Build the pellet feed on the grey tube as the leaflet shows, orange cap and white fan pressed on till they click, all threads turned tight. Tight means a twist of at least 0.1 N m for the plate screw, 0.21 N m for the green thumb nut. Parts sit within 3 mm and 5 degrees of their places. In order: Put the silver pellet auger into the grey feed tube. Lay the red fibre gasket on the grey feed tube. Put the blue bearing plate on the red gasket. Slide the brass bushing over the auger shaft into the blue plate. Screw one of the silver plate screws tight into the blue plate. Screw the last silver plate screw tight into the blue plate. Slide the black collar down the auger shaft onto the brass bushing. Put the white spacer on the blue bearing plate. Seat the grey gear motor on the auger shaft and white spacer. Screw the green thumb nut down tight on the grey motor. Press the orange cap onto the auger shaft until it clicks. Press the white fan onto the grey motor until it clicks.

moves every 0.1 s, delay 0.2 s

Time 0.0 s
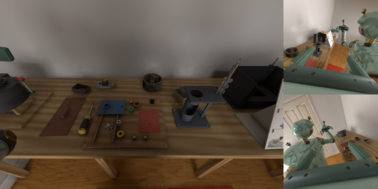C542 R562511275401508511512514598110e625575246 L449517278596516521521501402110e393579280

hold
R500498499 L500498499e497499497
R500494498e503492494 L500494498e491496489
R500488498e504484489 L500488498e488491482
R499482497501500500500e503478488 L499483497e488485479
R499478498e503474489 L499478498501500500500e489481479
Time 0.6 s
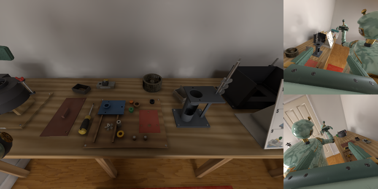C542 R562511275401508511512514598110e626575245 L449517278596516521521501402110e391580279

R500475499e503471490 L500474499e488476481
R500472499e504469491 L500472499e488473483
R500474499e502471492 L500475499e492475485
R500477499e501474492 L500477499e494478486
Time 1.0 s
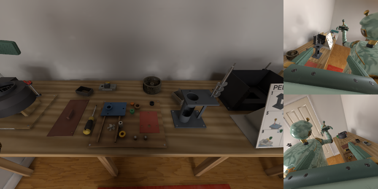C542 R562510279401508510511514598110e628573245 L450516282596516521521502402110e386580275

R500478500e501475492 L500478500e495478487
R500480500e500476492 L500480500e496480487
R500479500e500476493 L500479499e496479487
R500476500e501473494 L500476499e494476488
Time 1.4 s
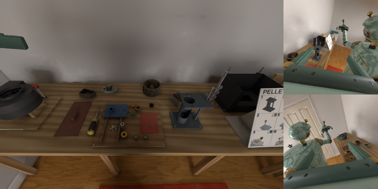C542 R563510283401508510511514598110e629570246 L450516286596516521521502402110e384579274

R500478500e501475494 L500478500e495477489
R500479500e501476494 L500479501e496478489
R500479500e500476494 L500479500e496478489
R500478500e500475494 L499479500e496478489
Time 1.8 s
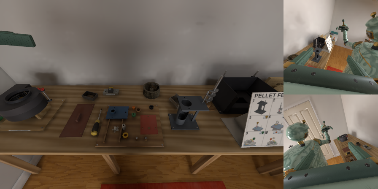C542 R563510287401508510511513598110e629569248 L451516290596516521521502402110e382578272

R500478500e501475494 L500478500e496477490
R500478500e501475494 L500478500e495476490
R500479500e500476494 L500479500e495477490
R500479500e501476495 L500479500e495477490
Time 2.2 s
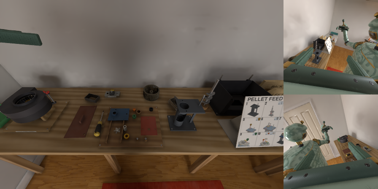C542 R563510291401508511512513598110e630568248 L451516294596516521521502402110e381578271

R500480501e501476495 L500479501499500500500e495476490
R500482501e501477493 L500482501e495478488
R500486501499500500500e500480492 L500486500e497483487
R501490500e501486494 L500491500e496488489
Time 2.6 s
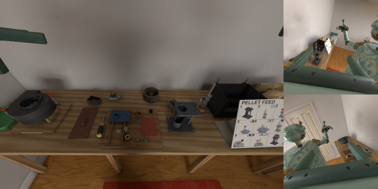C542 R564511294401508510511513598110e630567249 L451517297596517521521501402110e379577270

Re501493496 Le496494493
R500499501
hold
hold
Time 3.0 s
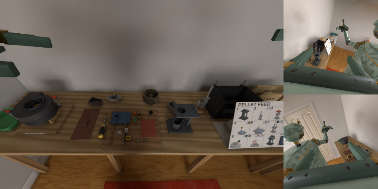C542 R564513296401508510511514598110e631566248 L451519298596517521521501402110e378576267

hold
hold
L500499500 B502494501
B507484504
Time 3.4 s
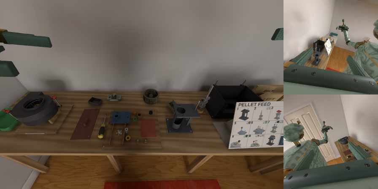C542 R564513296401508510511514598110e631565248 L451519298596517521521501402110e377576267

B512473507
B516463509
B520454511
B523447513
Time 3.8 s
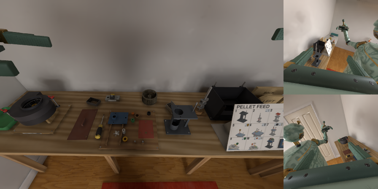C542 R564513296401508511512514598110e629565247 L451519298596517521521501402110e376576267

B525442514
B526440514
B526440514
B525442514
